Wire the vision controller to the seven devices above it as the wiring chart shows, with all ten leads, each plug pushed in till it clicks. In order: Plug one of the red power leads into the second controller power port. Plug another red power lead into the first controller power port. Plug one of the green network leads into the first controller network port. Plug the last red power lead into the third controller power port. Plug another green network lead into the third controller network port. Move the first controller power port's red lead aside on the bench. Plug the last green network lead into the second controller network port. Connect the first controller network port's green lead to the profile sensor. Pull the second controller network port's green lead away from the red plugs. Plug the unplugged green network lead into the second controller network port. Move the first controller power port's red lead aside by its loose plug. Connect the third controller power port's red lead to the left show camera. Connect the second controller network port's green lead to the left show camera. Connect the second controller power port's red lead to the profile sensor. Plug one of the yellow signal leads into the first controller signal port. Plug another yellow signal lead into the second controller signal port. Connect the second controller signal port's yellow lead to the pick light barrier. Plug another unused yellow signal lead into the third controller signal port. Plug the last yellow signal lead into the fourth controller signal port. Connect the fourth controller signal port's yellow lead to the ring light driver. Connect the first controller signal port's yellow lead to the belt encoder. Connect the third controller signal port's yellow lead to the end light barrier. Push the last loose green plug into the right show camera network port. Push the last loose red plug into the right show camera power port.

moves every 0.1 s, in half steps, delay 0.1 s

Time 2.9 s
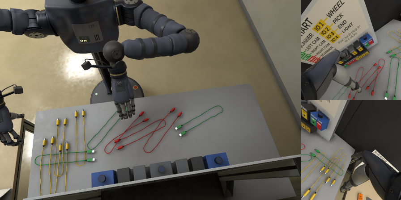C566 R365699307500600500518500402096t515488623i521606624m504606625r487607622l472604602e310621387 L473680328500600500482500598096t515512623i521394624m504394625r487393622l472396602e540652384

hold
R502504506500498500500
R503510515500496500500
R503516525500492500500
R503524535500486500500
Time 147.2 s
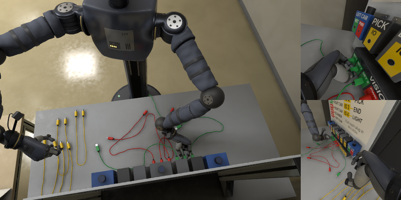C566 R404703293533588534572500430014t517526606i518568607m506543574r490540566l478540559e350651366 L548764286510561421401500487002t514465623i516441626m507455563r490457556l478459551e564676332

L496498468
L496500471
R499504491 L498502484
L499502496
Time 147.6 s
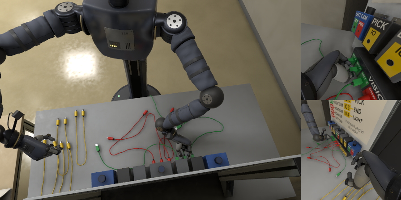C566 R404703293533588533572500430014t517526606i518568607m506543574r490540566l478540559e350651366 L548764286510561421401500487002t512465623i516441626m507455562r490457556l478459551e564676332

L499502496
R502502496 L501502494
hold
hold
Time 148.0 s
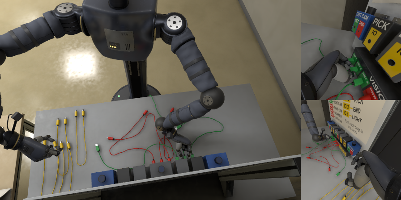C566 R404704292533588534572500430014t517526606i518568607m506543574r490540566l478540559e350651366 L548764286509560421401499488003t513465623i516441626m507455562r490457556l478459551e565677332

hold
hold
hold
hold
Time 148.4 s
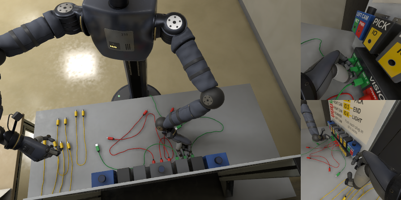C566 R404704292533588534572500430014t517526606i518568607m506543574r490540566l478540559e350651366 L548764286509560421401499488003t513465623i516441626m507455562r490457556l478459551e565677332

hold
hold
hold
hold
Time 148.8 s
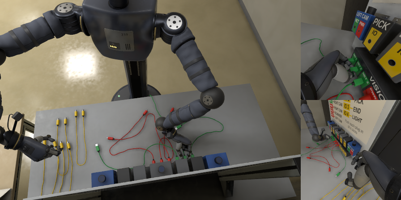C566 R404704292533588534572500430014t517526606i518568607m506543574r490540566l478540559e350651366 L548764286509560421401499488003t513465623i516441626m507455562r490457556l478459551e565677332

hold
hold
hold
hold
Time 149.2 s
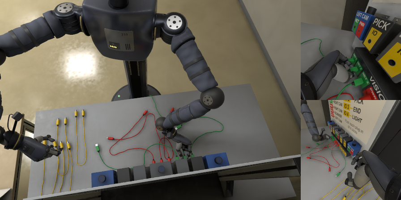C566 R404704292533588534572500430014t517526606i518568607m506543574r490540566l478540559e350651366 L548764286509560420401499488003t513465623i516441626m507455562r490457556l478459551e565677332

hold
hold
hold
hold
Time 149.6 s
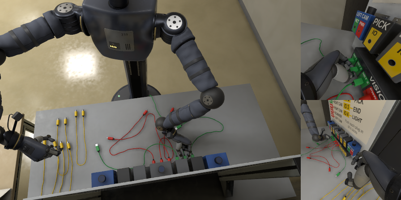C566 R404704292533588534572500430014t517526606i518568607m506543574r490540566l478540559e350651366 L548764286509560420401499488003t513465623i516441626m507455562r490457556l478459551e565677332

hold
hold
hold
hold
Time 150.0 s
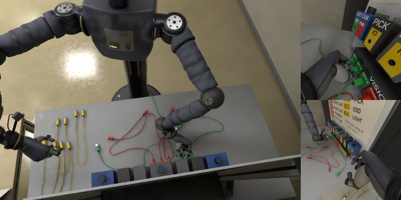C566 R404704292533588534572500430014t517526606i518568607m506543574r490540566l478540559e350651366 L548764286509560420401499488003t513465623i516441626m507455562r490457556l478459551e565677332

hold
hold
Lt504468484
hold
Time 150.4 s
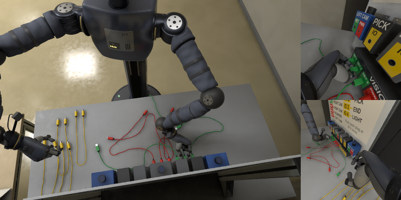C566 R404704292533588534572500430014t517526606i518568607m506543574r490540566l478540559e350651366 L548764286509560421401499488003t513465623i516441626m507455562r490457556l478459551e565677332

hold
hold
hold
hold
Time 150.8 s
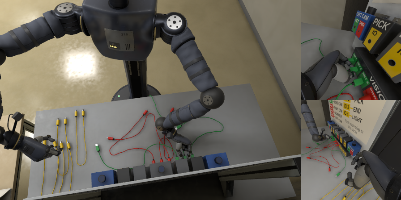C566 R404704292533588534572500430014t517526606i518568607m506543574r490540566l478540559e350651366 L548764286509560420401499488003t513465623i516441626m507455562r490457556l478459551e565677332

hold
Lt502481493i503521491
Lt500498500i500502500
Lt500501500i500499500
Lt500502500i500498500
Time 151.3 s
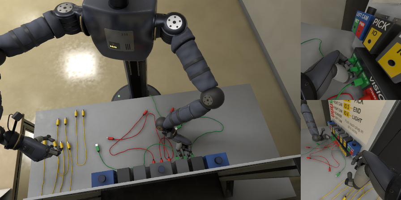C566 R404704292533588534572500430014t517526606i518568607m506543574r490540566l478540559e350651366 L548764286509560420401499488005t512467624i515439626m507455562r490457556l478459551e565677332

Lt501503499i501497499
R499500498 Lt501507500i500493499m500500502r500501502l500501501
Lt502507500i500492499m500501505r500501504l500501503
Lt501504501i499495500m500502508l500501503
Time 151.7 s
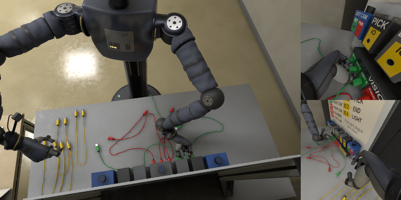C566 R404704292533588534572500430014t517526606i518568607m506543574r490540566l478540559e350651366 L548764285509560420401499488012t514472623i516434625m507455565r490458558l478459552e565677332

Lt501504501m499502508r500501506l501501505
Lt501503502m499500506
Lt501504501m500500502r500501505l500500503
Li499498500m500499502r500500502l500500502
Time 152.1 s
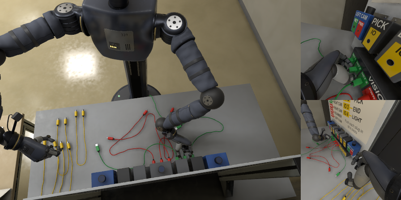C566 R404704292533588534572500430014t517526606i518568607m506543574r490540566l478540559e350651366 L548764285509560420401499488014t515474624i516433625m506457573r490460565l478460558e565677332

Lt501503501i499497501r500500502l500500502
hold
L503500500t500503501
Li499497500
L502496506
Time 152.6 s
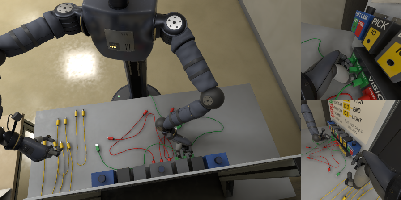C566 R404704292533588534572500430014t517526606i518568607m506543574r490540566l478540559e350651366 L548764285509560420401499488016t516475625i515432626m506456574r490460566l478460559e565676332

L501482519t499502500
L501468532503502500500t499500499
L503456538513506501500t500498499i500501500
L507456537521512502500t500498499
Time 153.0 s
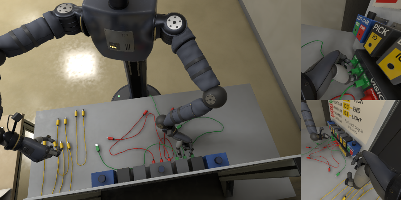C566 R404704292533588534572500430014t517526606i518568607m506543574r490540566l478540559e350651366 L549759290508562422401499490019t515476625i515430626m506456574r490460566l478460559e570671334

L511464529527516503500e557454530
L514472522531520502500i500501500e566468546
L516476518531522502500e567474555
L517478520528524502500t500499500i500504499e565482562
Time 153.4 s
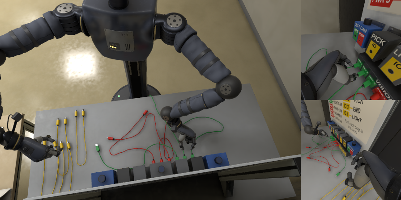C566 R404704292533588534572500430014t517526606i518568607m506543574r490540566l478540559e350651366 L551752297498577437400499502016t515475624i515431626m506456574r490460566l478460559e584663343

L517478520527526503500t500494499i501509498m500500499r500500499l500500499e564488570
L518480521525530504500t500499500i500503499m500501500r499500500l500501500e563490580
L518482521522532503500i500498500m500500501e556490580
L518486524521532505500m500500501e547490577
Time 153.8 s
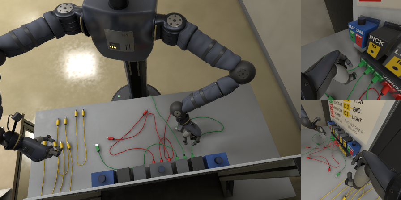C566 R404704292533588534572500430014t517526606i518568607m506543574r490540566l478540559e350651366 L554748302485588455403494523010t515472624i516437624m506457574r490460566l478461559e597661359

L518488524518532507500e542492581
L518490524516532508500r501500500e536490580
L519494526514534509500
L519496526511536512500
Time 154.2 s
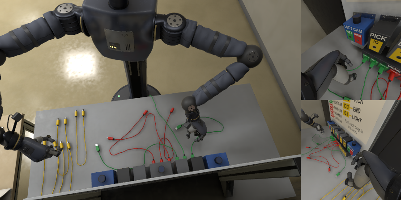C566 R404704292533588534572500430014t517526606i518568607m506543574r490540566l478540559e350651366 L557746308473592471410486541014t515473624i515433625m506456574r490460566l478461559e604659372

L517498527511534512500
L516500525508534511500
L514502527507536512500
L515504531505536514500
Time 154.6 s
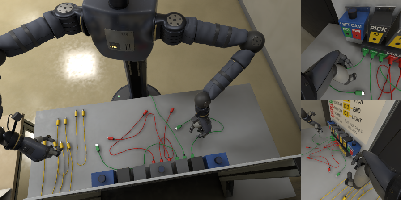C566 R404704292533588534572500430014t517526606i518568607m506543574r490540566l478540559e350651366 L560745314459590487425475562014t515473624i515433625m506456574r490460566l478461559e608657389

L515504531503536515500
L513508535499534516500e501498552
L510514537493534515500e501498546
L504518539488532514500
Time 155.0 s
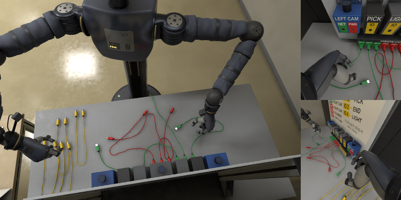C566 R404704292533588534572500430014t517526606i518568607m506543574r490540566l478540559e350651366 L563747322447585503451466580014t515473624i515433625m506456574r491460566l478461559e609656403

L499522543482530516500
L496524538478522514500
L496520525481512509500
L499514516485506506500
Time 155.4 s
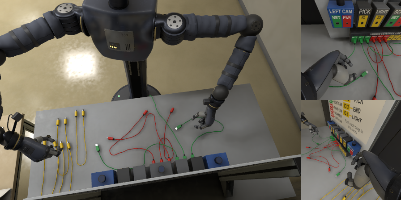C566 R404704292533588534572500430014t517526606i518568607m506543574r490540566l478540559e350651366 L563751330440580503469473591014t515473624i515433625m506456574r491460566l478461559e609654406

L495512514485506506500
L491514514486506508500
L489520518481506511500
L484528522472506513500
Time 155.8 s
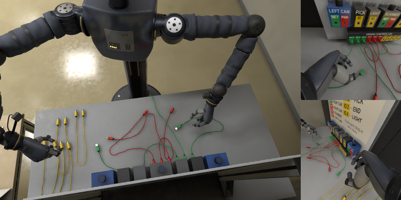C566 R404704292533588534572500430014t517526606i518568607m506543574r490540566l478540559e350651366 L561754334435576496475484596014t515473624i515433625m506456574r491460566l478461559e609652401

L481538519472502513500
L475546511480500510500
L473544500489500505500
L476534491
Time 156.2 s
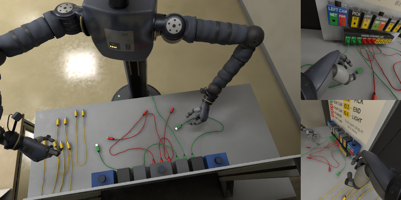C566 R404704292533588534572500430014t517526606i518568607m506543574r490540566l478540559e350651366 L557761337429569485478498597014t515473624i515433625m506456574r491460566l478461559e609658391

L486518491e493520483
hold
L500500503500500500500
L500498500
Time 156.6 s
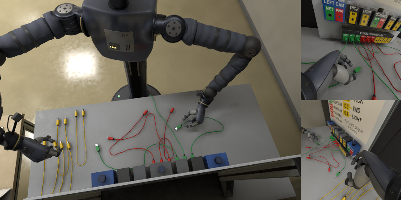C566 R404704292533588534572500430014t517526606i518568607m506543574r490540566l478540559e350651366 L554766335428568484478500597014t515473624i515433625m506456574r491460566l478461559e607663386

hold
L489506491
L471514481
L469524481499500498500
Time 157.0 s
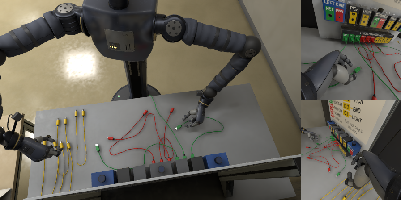C566 R404704292533588534572500430014t517526606i518568607m506543574r490540566l478540559e350651366 L552767334428568484478500597014t515473624i515433625m506456574r491460566l478461559e607665383

L475534486
L487534492
L495526496
L500514500
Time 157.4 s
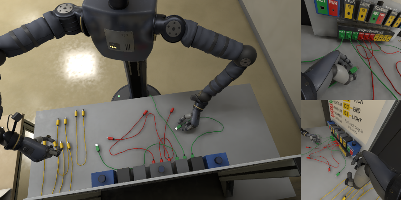C566 R404704292533588534572500430014t517526606i518568607m506543574r490540566l478540559e350651366 L547774331429568483478500597014t515473624i515433625m506456574r491460566l478461559e604672378

hold
Lt499498500i500501500
Lt499492498i501507498m500500498r500500498l501499499
Lt500486496i502513496m500500497r500500497l501499497
